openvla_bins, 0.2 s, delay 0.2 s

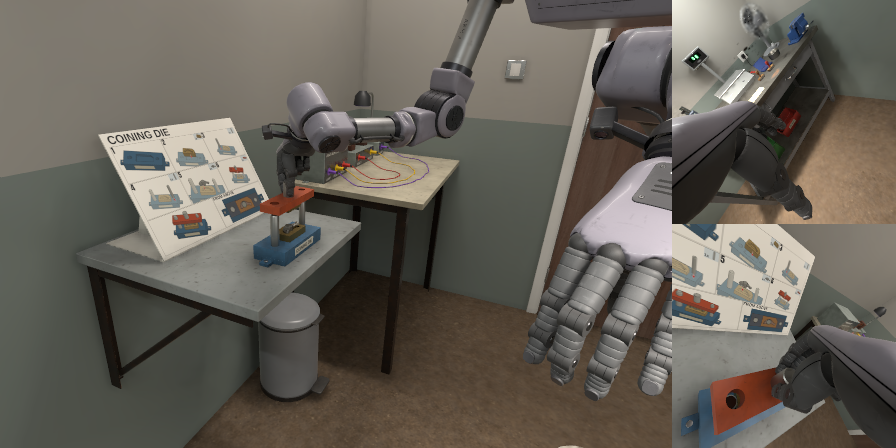R -111 -81 924, -5 92 39, -35 -38 86, 15, tips 15 33 124, 22 62 125, 5 63 125, -12 43 56, -28 40 50. L 199 83 316, -4 93 36, 81 -18 56, 96, tips 15 12 123, 26 -105 124, 5 -106 125, -16 -106 122, -40 -102 103. Base. Camera 417, 4 -93 -36

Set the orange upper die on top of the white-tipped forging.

128 131 129 128 129 128 0 128 128 128 128 128 128 128 128 128 128 128 128 128 128 128 128 128 128 128 128 128 255 128 128 128 128 128 128 128 128 128 128 128 128 128 128 128 128 128 128
